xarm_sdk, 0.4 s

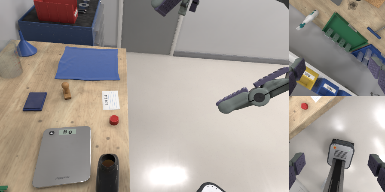R 626 30 1322, 1 13 -99, 16 -98 -13, 106. L 387 510 1444, 47 44 -77, -88 19 -44, 106. Camera 322 671 1537, 40 -62 -67, -76 -64 14
right.set_servo_cartesian([626.3, 30.2, 1322.1, -172.5, -1.5, 9.3])
right.set_gripper_position(850)
left.set_servo_cartesian([386.6, 509.7, 1444.4, -150.3, 28.1, -86.9])
left.set_gripper_position(850)

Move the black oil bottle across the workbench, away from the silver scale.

right.set_servo_cartesian([673.7, 64.2, 1236.6, -154.9, -19.1, 28.5])
left.set_servo_cartesian([387.7, 509.5, 1444.2, -150.3, 28.2, -86.8])
